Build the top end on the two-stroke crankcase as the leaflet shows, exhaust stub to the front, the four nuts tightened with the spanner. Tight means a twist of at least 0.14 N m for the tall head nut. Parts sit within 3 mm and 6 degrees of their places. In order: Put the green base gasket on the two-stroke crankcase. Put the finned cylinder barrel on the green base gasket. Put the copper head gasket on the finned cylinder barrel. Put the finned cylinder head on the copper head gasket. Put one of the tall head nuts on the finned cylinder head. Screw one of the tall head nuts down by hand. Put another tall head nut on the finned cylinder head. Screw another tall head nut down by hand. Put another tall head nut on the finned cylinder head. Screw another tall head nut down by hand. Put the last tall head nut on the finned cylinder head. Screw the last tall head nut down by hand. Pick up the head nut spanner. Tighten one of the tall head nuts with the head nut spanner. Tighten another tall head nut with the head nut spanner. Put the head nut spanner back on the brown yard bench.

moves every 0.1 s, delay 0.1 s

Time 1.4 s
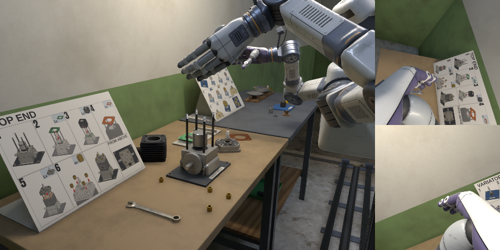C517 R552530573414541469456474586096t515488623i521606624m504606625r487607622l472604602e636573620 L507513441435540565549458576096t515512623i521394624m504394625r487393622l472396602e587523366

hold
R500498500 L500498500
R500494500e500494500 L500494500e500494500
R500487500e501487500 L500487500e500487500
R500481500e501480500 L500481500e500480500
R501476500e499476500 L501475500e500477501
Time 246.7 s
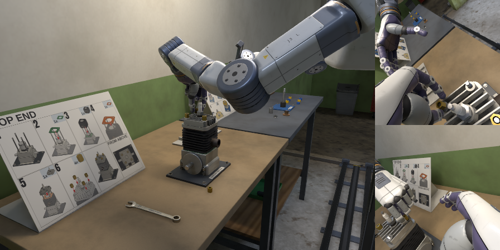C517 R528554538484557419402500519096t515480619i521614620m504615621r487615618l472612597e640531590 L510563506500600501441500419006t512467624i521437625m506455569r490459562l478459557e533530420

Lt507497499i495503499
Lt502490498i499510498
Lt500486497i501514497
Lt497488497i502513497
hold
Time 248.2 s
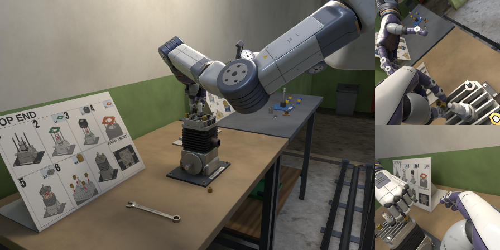C517 R528554538484557419402500519096t515480619i521614620m504615621r487615618l472612597e640531590 L510563506500600501441500419000t506462624i525444625m506455569r490459562l478459557e533529420

Lt500503500i502496500
Lt505505500i496494500
Lt510505500i490494500
Lt512504500i489496500
Lt509499499i493501499
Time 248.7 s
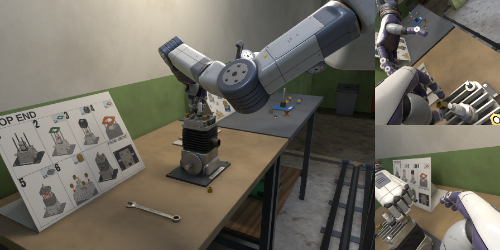C517 R528554538484557419402500519096t515480619i521614620m504615621r487615617l472612597e640531590 L510563506500600501441500419006t514467625i519436625m506455569r490459562l478459557e533530420

Lt504493498i498507498
Lt501487497i501513497
Lt500486497i502513497
Lt498488497i502512497
Lt497488497
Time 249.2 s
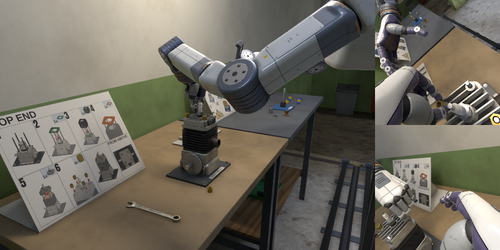C517 R528554538484557419402500519096t515480619i521614620m504615621r487615617l472612597e640531590 L510563506500600501441500419001t518464624i516440625m506455569r490459562l478459557e533529420

Li503512496
Lt498487496i503513496
Lt498486496i503513496
Li502513496
Lt500485496i502513496
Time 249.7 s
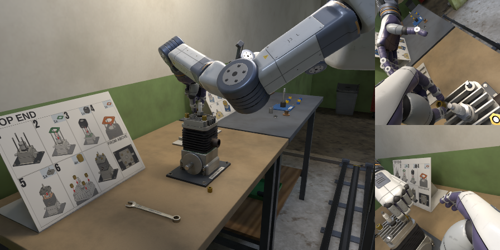C517 R528554538484557419402500519096t515480619i521614620m504615621r487615618l472612597e640531590 L510563506500600501441500419000t512464625i521442625m506455569r490459562l478459557e533529420

hold
hold
Lt497498500i503499500
Lt495501500i504497500
Lt497502500i503496500
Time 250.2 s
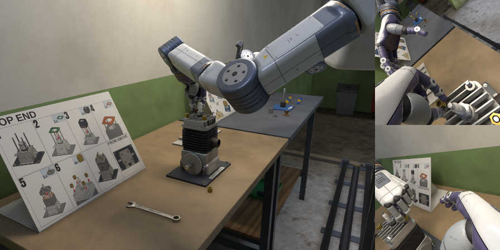C517 R528554538484557419402500519096t515480619i521614620m504615621r487615617l472612597e640531590 L510563506500600501441500419000t506462625i526444625m506455569r490459562l478459557e533529420

L500501500t502504500i498494500
Lt508505500i492494500
Lt512505500i489495500
Lt510501499i491499500
Lt506496498i496505499
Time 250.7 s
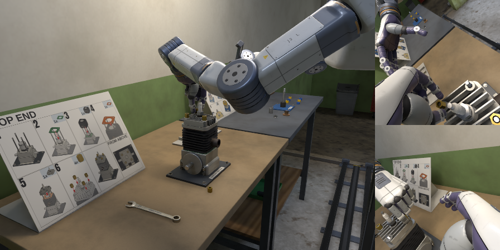C517 R528554538484557419402500519096t515480619i521614620m504615621r487615618l472612597e640531590 L510564506500600501441500419007t516468624i517436625m506455569r490459562l478459557e533530420

Lt502489498i500511498
Lt501486497i502514497
Lt497488498i502513497
Lt497489497
Lt497488497i503512496
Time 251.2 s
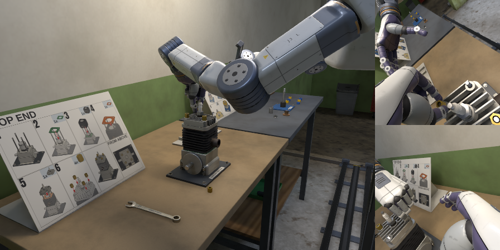C517 R528554538484557419402500519096t515480619i521614620m504615621r487615618l472612597e640531590 L510563506500600501441500419001t516464625i516440626m507455569r490459562l478459557e533530420

Lt498488496i504513496
Lt499487496
Lt499486496
Li501513495
Lt500485497i501513496
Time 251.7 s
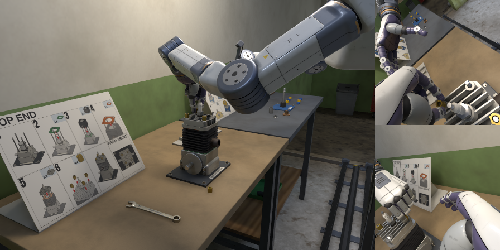C517 R528554538484557419402500519096t515480619i521614620m504615621r487615618l472612597e640531590 L510563506500600501441500419000t512463625i521442626m506455569r490459562l478459557e533530420

Lt502485497i501513496
Lt497498500i504501500
Lt496500499i505498499
Lt496501499
Lt500503499i500495500
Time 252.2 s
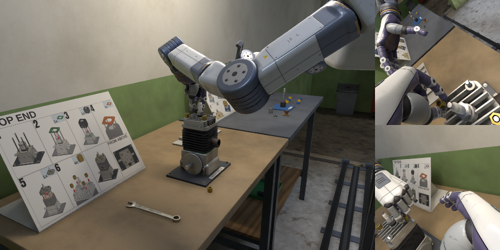C517 R528554538484557419402500519096t515480619i521614620m504615621r487615618l472612597e640531590 L510564506500600500441500419000t505462624i527443625m506455569r490459562l478459557e533530420

Lt506506500i494494501
Lt511506500i490495500
Lt512504500i490497500
Lt508498499i494502499
Lt503491498i498508498
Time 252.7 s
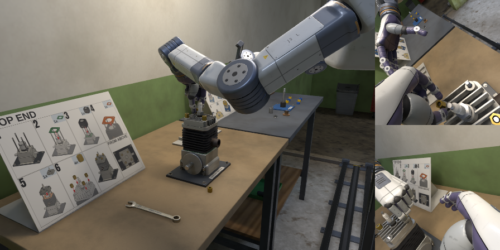C517 R528554538484557419402500519096t515480619i521614620m504615621r487615618l472612597e640531590 L510564506500600501441500419006t518467624i516437625m506455569r490459562l478459557e533530420

Lt500486497i501514497
Lt497488497i502513497
hold
Lt497489497i503512496
Lt498488497i503512496
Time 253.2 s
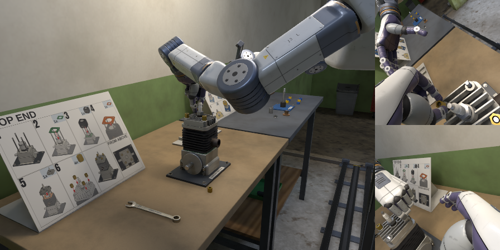C517 R528554538484557419402500519096t515480619i521614620m504615621r487615617l472612597e640531590 L510564506500600501441500419001t516464624i517441625m506455569r490459562l478459557e533530420

Lt498487497i503513496
Lt499486496i503513496
Lt499486496
Lt500485497i501513496
hold
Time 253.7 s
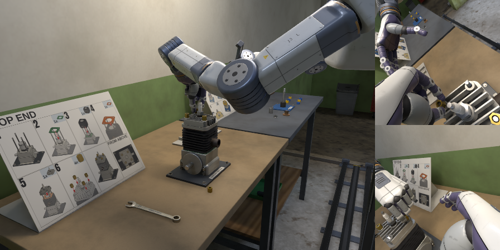C517 R528554538484557419402500519096t515480619i521614620m504615621r487615617l472612597e640531590 L510564506500600501441500419000t510462625i522443625m506455569r490459562l478459557e533530420

Lt497497500i502502500
Lt497499499i504499500
Lt496501499i505498500
Lt499502499i503497499
Lt504505500i497495500
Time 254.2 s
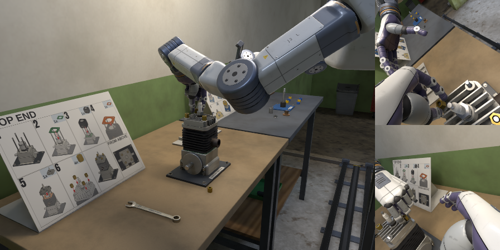C517 R528554538484557419402500519096t515480619i521614620m504615621r487615617l472612597e640531590 L510564506500600501441500419000t505462624i528442625m506455569r490459562l478459557e533530420

Lt509506500i491494500
Lt512505500i489495500
Lt509500500i492500500
Lt505494499i497506499
Lt501488498i500512498
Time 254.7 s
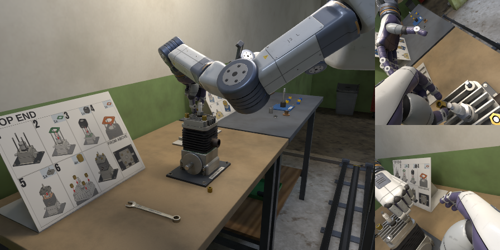C517 R528554538484557419402500519096t515480619i521614620m504615621r487615618l472612597e640531590 L510564506500600501441500419004t518466624i516438625m506455569r490459562l478459557e533530420

Lt500486497i501514497
Lt497488497i502513496
hold
Lt497488496i503513496
Lt498487496i504513496
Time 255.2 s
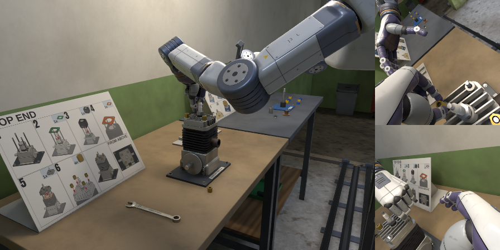C517 R528554538484557419402500519096t515480619i521614620m504615621r487615618l472612597e640531590 L510564506500600501441500419001t515464625i516441625m506455569r490459562l478459557e533530420

hold
Lt499486496i503513495
Lt500485496
Lt501485497i501513496
hold
